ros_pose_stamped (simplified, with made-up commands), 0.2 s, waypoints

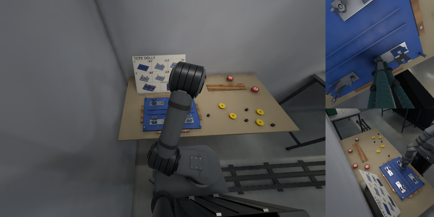R 382 15 39, -1 0 -100, 19 -98 0, 17. Base. Camera 12 164 733, 56 -4 -83, -6 -100 0
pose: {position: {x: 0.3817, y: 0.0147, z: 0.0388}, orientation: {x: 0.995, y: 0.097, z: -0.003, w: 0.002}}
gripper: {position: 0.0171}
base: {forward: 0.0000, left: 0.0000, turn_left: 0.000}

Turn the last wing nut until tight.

pose: {position: {x: 0.3807, y: 0.0148, z: 0.0388}, orientation: {x: 0.990, y: -0.143, z: -0.004, w: 0.001}}
gripper: {position: 0.0013}
base: {forward: 0.0000, left: 0.0001, turn_left: 0.000}
